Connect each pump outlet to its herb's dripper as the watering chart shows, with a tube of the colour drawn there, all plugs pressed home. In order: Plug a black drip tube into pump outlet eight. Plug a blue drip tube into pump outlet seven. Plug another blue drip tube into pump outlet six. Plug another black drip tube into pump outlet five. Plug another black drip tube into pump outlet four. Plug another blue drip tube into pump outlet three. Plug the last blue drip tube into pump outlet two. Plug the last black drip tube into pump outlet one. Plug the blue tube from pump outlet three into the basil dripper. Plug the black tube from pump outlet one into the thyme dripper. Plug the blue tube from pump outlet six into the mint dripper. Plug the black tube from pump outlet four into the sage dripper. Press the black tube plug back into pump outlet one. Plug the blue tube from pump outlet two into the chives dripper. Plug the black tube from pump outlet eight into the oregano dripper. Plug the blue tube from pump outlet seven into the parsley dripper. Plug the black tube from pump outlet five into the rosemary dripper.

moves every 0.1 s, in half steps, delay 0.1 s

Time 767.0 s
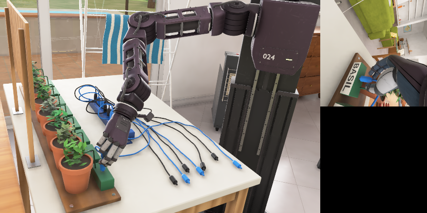C524 R475615419450586491517500401019t512523605i520555605m506555606r492534555l482533550e490545504

R498496498504506470500
R500496500504506478500
hold
hold
hold
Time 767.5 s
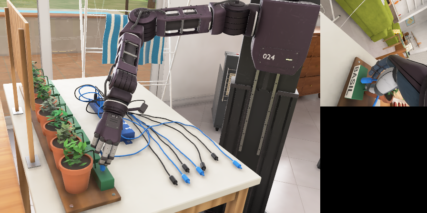C524 R475615419470595497513500401019t512523605i520555605m506555606r492534555l482533550e490542502

hold
R502498500
R500498500t500505500i500496500m500494500
R498498500
R498500500t500505500i500496500m500494500
Rt500505500i500496500
Rt501504499i499499500m500497499
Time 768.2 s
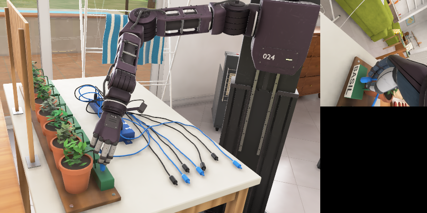C524 R474615419470595497513500401009t512528605i520551605m506549606r492534555l482533550e490542502

R506500502t502515494i499493498m499492496r500500498l500500499
Rt501508497i499497499m499495498l500500498
R506502504t500506498i499496499r500500497
R506506504t500503500m500498500
R506510504t500503499m500499500
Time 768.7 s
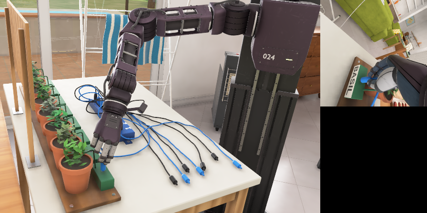C524 R474615419470595496513500401002t513533603i520550605m505545604r492534553l482533548e490542502

R504514504t500504499
R502516504t499505498m501501501
R502518502m501502501
R502520502502500498500
R502520500
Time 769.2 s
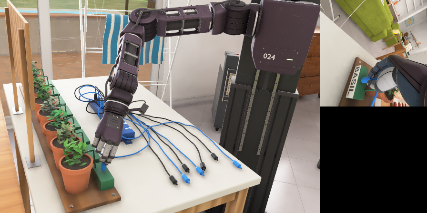C524 R475615419470595495513499401003t513531604i519549605m505543603r492534552l482533548e490542502

Rm500503502
R500518500t501506498i500497499m500500501
hold
R500518502
Rt501505499
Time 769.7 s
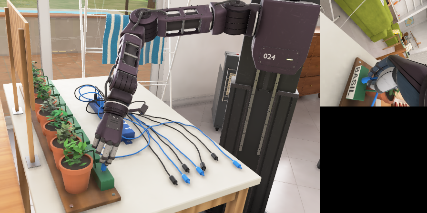C524 R475616419470595496513499401003t512532603i520550605m505543604r492534552l482533548e490542502

R500516502t501506499m500499500
Rt501507498i499494498m500498499
Rt502509497l501500499
Rt502507498i499495499
R500506502t501502500i499499500m500499500l500501500e500494498
R500500502t500499500i500501500m500501500l499500501
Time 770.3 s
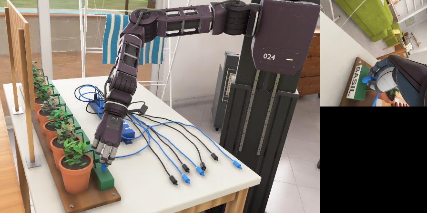C524 R475616419470595496513499401003t512531604i521550605m505543603r492534552l482533547e490543502

R502498500t500496500i500503499m500504500
Rt500495500i500505500m500506501
R504494498m500505501
R502490498
Ri500499500m500502500
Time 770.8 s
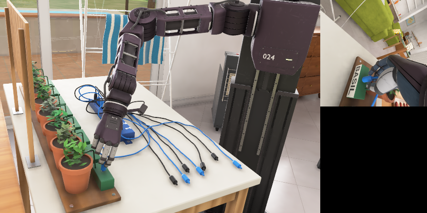C524 R475616419471596497513500401013t512527604i521555605m504548604r492534552l481533548e490541502

Rt500499500m500504500r500500501l501500501
Rm500505501r500500502
Rt500498500m501504501l501500501
Ri499500500m501503501r500500502l500500501
R504498502t501504501i499495500m501496501r500500502l500500501
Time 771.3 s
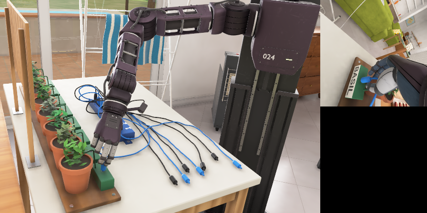C524 R474615419471596497513500401017t512525604i521555605m505554605r492534554l482533549e490541502

R506500502t501504501
R506500502t501504500i500494500m500495500
Ri500498499m500499499
Rt501513496i499494498m499494497r500500499l500500499
R502502500t503525489i498488495m499488494r500500497l501500498
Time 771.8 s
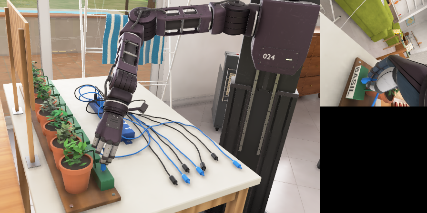C524 R475615419471596497513500401008t513529604i520549605m506549605r492534556l482533550e490541502

R500506500t504530484i497485493m499485492
R502510502i498487494l501500498
R502512504t503523487i498488494m500485492r500500498l500500498
R502516506t503521488r500500498
R502518504t502516491i497491496m503488494r500500498l500500498
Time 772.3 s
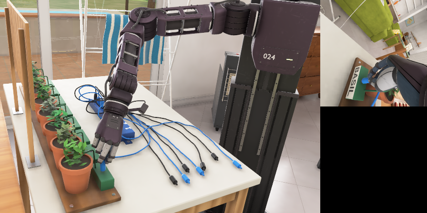C524 R475615419471595496513500401000t514540601i520545604m501548604r492534552l482533547e490541502

Rt501511495i498493498m504490496r500500498
R502520500t501506498i498495499m504493497r500501498l500501499
Rt500500501i498498499m504495498
R502522500t499496502i498499500m503495499r500501501
Rl500500501
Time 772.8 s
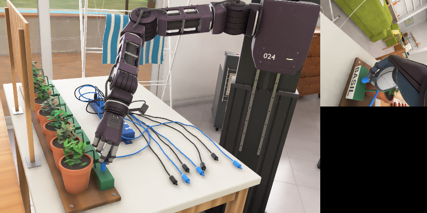C524 R475615419470595495513499401000t515541601i522546605m503548605r492535550l482534545e490542502

R500522504
Ri498496499l500500501
R500522504
hold
hold
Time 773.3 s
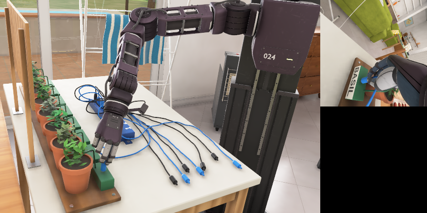C524 R475615419470595495513499401000t517538602i521548605m505545604r492535551l482534546e490542502

R500522506
R498522508
R496522508
R496520508
Rt497501500
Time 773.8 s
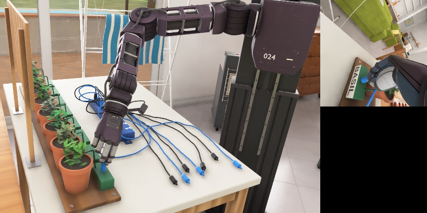C524 R474616420470595495513499401000t517537602i521548606m505545604r492535551l482534546e490542502

R502514506
hold
R502514504i498495498r500500499l500500499
hold
Rt497501500r499500498
Rl500500499
Ri498495499
hold
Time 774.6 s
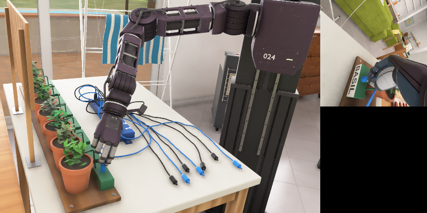C524 R474616420471595495513499401000t516536603i521549606m505545604r491535549l482534545e490542502

R502510504t497500500i498496499m500501500
R502506502t497495500i499500499m500504500r500500502l501500501
R502502502t497490502i499504500m501509501r500500503l501498503
R502498500t498489501i499506499m501510501r500499503l501499505
R512490500i499506500m501510502r500500502
R528480502i499504500m501508502r500500502
R544464508502500500500t500498500i500501500m500502500l500500501
